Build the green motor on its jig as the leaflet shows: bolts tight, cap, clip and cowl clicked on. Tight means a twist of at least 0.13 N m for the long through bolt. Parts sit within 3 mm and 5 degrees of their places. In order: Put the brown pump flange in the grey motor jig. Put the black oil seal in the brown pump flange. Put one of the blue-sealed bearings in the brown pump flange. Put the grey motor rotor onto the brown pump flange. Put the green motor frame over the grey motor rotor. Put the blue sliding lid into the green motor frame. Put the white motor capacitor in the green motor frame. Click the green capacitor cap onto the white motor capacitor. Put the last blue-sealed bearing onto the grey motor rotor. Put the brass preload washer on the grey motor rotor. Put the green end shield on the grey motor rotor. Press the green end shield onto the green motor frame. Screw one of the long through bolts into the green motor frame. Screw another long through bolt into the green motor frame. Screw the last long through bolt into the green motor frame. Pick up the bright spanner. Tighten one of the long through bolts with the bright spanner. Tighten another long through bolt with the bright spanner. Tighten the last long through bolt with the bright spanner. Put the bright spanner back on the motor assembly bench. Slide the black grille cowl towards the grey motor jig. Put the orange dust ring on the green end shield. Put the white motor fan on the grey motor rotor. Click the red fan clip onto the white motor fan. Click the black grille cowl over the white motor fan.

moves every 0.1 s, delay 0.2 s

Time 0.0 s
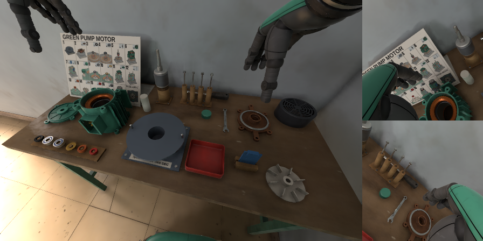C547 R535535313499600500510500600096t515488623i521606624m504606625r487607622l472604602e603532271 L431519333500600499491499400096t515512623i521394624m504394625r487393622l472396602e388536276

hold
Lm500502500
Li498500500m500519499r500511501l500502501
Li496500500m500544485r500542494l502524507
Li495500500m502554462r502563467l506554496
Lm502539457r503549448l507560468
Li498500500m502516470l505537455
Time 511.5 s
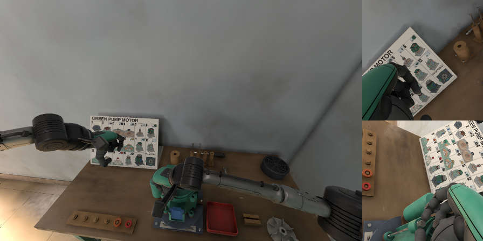C534 R482620311500600500422500563006t518531607i518560609m506544565r490541558l479540553e584576278 L438592330500600500475500403021t517478606i517428607m507457574r490460566l479461560e372526247

R500500500500521500500
R500500499500521500500m500501499r499501499l500501499
R499500499501519500500
R499500499501515500500
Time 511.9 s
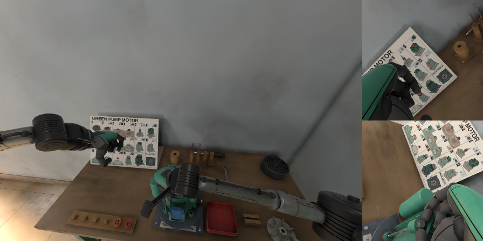C534 R482620312500600500438500579006t516531607i518560608m506545563r490542556l478541552e582579277 L438592330500600500475500403021t517478606i517428607m507457574r490460566l479461560e372526247

R499500499500510500500
hold
hold
hold
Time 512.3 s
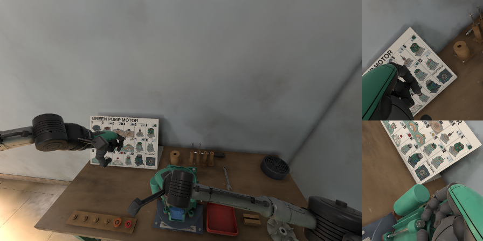C534 R482620311500600500456500590006t514531607i518560608m506545563r489542556l478542551e578583276 L438592330500600500475500403021t517478606i517428607m507457574r490460566l479461560e372526247

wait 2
Rt505510495i502491495r500501500
R499500500500501500500t502504498i501496498
Rt500499500i500501500r500499500
Rr500499500
Rt500498500i500502500
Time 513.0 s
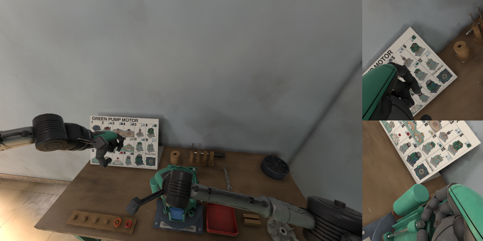C534 R482620311500600500457500590006t514531608i518560609m506545563r490543556l478542551e577583276 L438592330500600500475500403021t517478606i517428607m507457574r490460566l479461560e372526247

Rt500497500i499504500m500500501
Rt501496500i499506500m500499504r500499504l500499503
Rt502498499i499504499m500500506
Rt502500499m500500506r500498504l501498506
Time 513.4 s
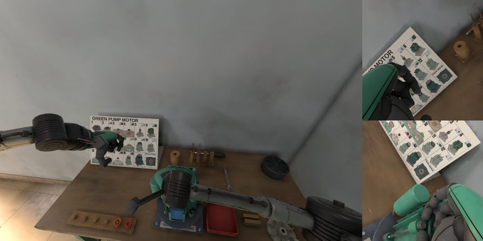C534 R482620311500600500457500590009t514529607i518562608m506545563r490542556l478542551e577583276 L438592330500600500475500403021t517478606i517428607m507457574r490460566l479461560e372526247

Rm500499505r500499505
Rm500499504l501499503
Rt501500500m500499503r500501503l500500502
R501498500m500500502r500500502
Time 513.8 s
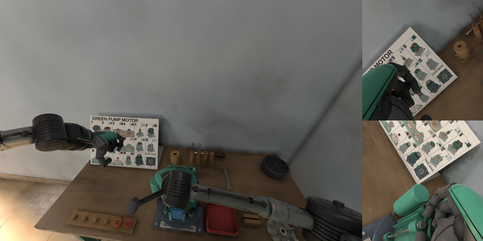C534 R482620311500600500457500590012t516528606i517566608m506544571r490540563l479539557e577583276 L438592330500600500475500403021t517478606i517428607m507457574r490460566l479461560e372526247

Rm500500502r500500502l500500501
R500499500
Rl501500501
hold
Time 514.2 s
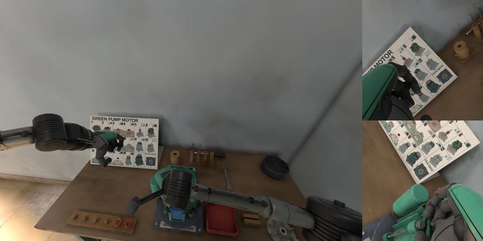C534 R482619311500600500457500590012t517528606i517566608m506543573r490540565l478539559e577583276 L438592330500600500475500403021t517478606i517428607m507457574r490460566l479461560e372526247

hold
R500488499 L510502507500498500500t501496500i501504500
R500476499 L518503515500496500500t501495500
R500465500 L526506522500494500500i500505500e516595532
R500455501 L534507528500493500500i500504500e533589542
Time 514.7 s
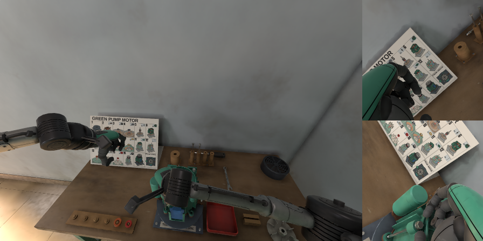C534 R482617311500600500457500590012t517528606i517566608m506543574r490540566l479539560e577582276 L440593331500600500477500403018t517476606i517431607m507457574r490460566l479461560e372530249

R505450501500501499500 L545508533501493500500t500498500e546573551
R518453502500505500500 L549509535501494501500t500498500
R532465504500510500500e515486503 L549509536501495501500t500501500i500501500
R546484507500515500500 L549510535t500497499i501505499m500500499r500500498l500500498
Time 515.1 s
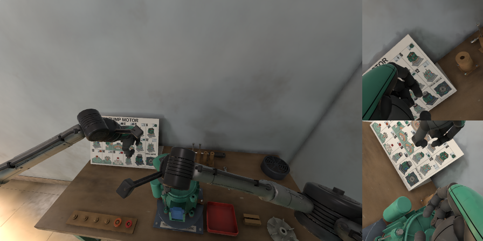C534 R484599311500600500458500591012t517528606i517566608m506543574r490540566l479539560e576577281 L455596343501600500486500401011t517473606i518435607m507457574r490460566l479461560e383565264

R554499509500517500500 L548512535501498500500t500499500i500500501m499500501r500500499l500501500
R557506510499518500500 L547513534i500499501r500500501
R557506510500518499500 L546513535r500500501
R556506510500518499500 L546513535
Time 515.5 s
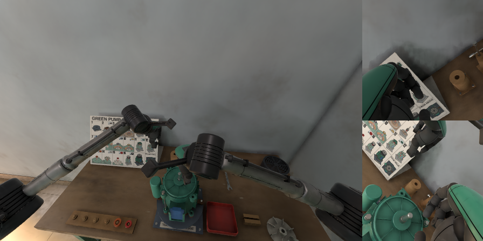C534 R505594315499600500481500598012t517528606i517566608m506543574r490540566l479539560e589575276 L475602359500600499490499401009t517471606i518436608m506457574r490460565l478461559e408578284

R556507509500518499500e535492474 L546513535
R555506509500518500500e532489474 L546513535
R549508508500516500500 L545512535
R538514507500512500500 L545512535501500500500
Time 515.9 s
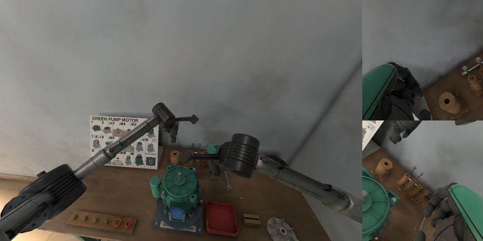C534 R527596319500600500506500600012t517528606i517566608m506543574r490540566l479539560e603572265 L494608373500600499490499401010t517471606i518436608m506457575r490460566l478462560e428577294

R526520505500508499500 L540514531
R513523503 L531519525
R503519501 L520523517
R499511499500500500500 L510525509
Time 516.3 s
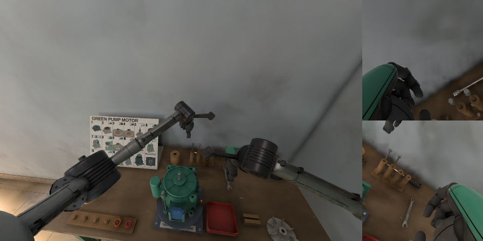C534 R539603322500600500518500598012t517528606i517566608m506543574r490540566l479539560e609571257 L509614385500600499490499401010t517471606i518436608m506457575r490460566l478462560e448571300

L502520503
L498512501
hold
hold
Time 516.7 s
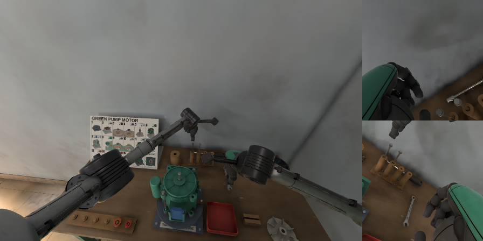C534 R539606322500600500518500598012t517528606i517566608m506543574r490540566l479539560e609572256 L512622387500600500490500401010t517471606i518436608m506457575r490460566l478462560e453572299

hold
L501509499
L501518497
L501524497
L501522498
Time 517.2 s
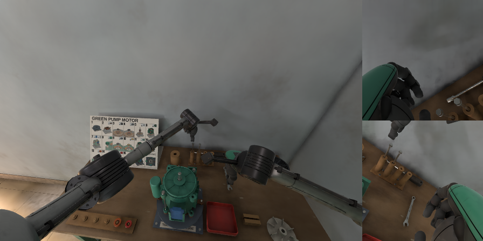C534 R539606322500600500518500598012t517528606i517566608m506543574r490540566l479539560e609572256 L512623387500600500490500401010t517471606i518436608m506457575r490460566l478462560e453572299

L501519499
L500515499
L499509500
hold
